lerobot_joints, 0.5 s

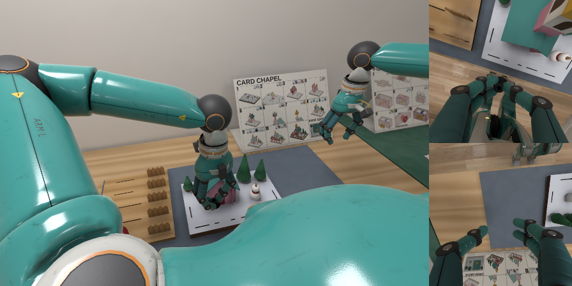R joints 93 87 -76 109 103 -87 -46, 426 -336 1022, 0 0 -100, 3 100 0, 42, tips 0 -30 145, 12 29 147, -12 29 147. L joints 112 53 -90 128 -78 73 21, 315 74 984, 0 1 -100, 27 -96 -1, 6, tips 0 11 144, 12 -12 146, -12 -12 147. Torso joints 477. Base. Camera -69 156 1429, 80 -18 -58, -24 -97 -3
{"right_j1.pos": 92.6, "right_j2.pos": 87.2, "right_j3.pos": -75.8, "right_j4.pos": 108.9, "right_j5.pos": 102.8, "right_j6.pos": -87.0, "right_j7.pos": -46.0, "right_grip.pos": 33, "right_thumb_x.pos": 0.0, "right_thumb_y.pos": -29.7, "right_thumb_z.pos": 145.2, "right_index_x.pos": 11.5, "right_index_y.pos": 28.9, "right_index_z.pos": 146.8, "right_middle_x.pos": -11.5, "right_middle_y.pos": 28.9, "right_middle_z.pos": 146.7, "left_j1.pos": 112.1, "left_j2.pos": 52.8, "left_j3.pos": -89.6, "left_j4.pos": 128.1, "left_j5.pos": -78.5, "left_j6.pos": 73.2, "left_j7.pos": 21.0, "left_grip.pos": 5, "left_thumb_x.pos": 0.0, "left_thumb_y.pos": 11.5, "left_thumb_z.pos": 144.0, "left_index_x.pos": 11.5, "left_index_y.pos": -11.8, "left_index_z.pos": 146.0, "left_middle_x.pos": -11.5, "left_middle_y.pos": -12.4, "left_middle_z.pos": 146.7, "t1.pos": 477.3, "forward.pos": 0.0, "left.pos": 0.0, "turn_left.pos": 0.0}

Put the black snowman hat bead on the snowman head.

{"right_j1.pos": 92.4, "right_j2.pos": 87.0, "right_j3.pos": -76.0, "right_j4.pos": 108.8, "right_j5.pos": 102.8, "right_j6.pos": -86.8, "right_j7.pos": -46.0, "right_grip.pos": 33, "right_thumb_x.pos": 0.0, "right_thumb_y.pos": -29.6, "right_thumb_z.pos": 145.2, "right_index_x.pos": 11.5, "right_index_y.pos": 29.0, "right_index_z.pos": 146.8, "right_middle_x.pos": -11.5, "right_middle_y.pos": 28.7, "right_middle_z.pos": 146.6, "left_j1.pos": 114.8, "left_j2.pos": 34.8, "left_j3.pos": -86.4, "left_j4.pos": 103.7, "left_j5.pos": -73.2, "left_j6.pos": 77.8, "left_j7.pos": 14.9, "left_grip.pos": 0, "left_thumb_x.pos": 0.0, "left_thumb_y.pos": 5.3, "left_thumb_z.pos": 141.7, "left_index_x.pos": 11.5, "left_index_y.pos": -7.8, "left_index_z.pos": 145.0, "left_middle_x.pos": -11.5, "left_middle_y.pos": -6.8, "left_middle_z.pos": 144.7, "t1.pos": 478.4, "forward.pos": 0.0, "left.pos": 0.0, "turn_left.pos": 0.0}
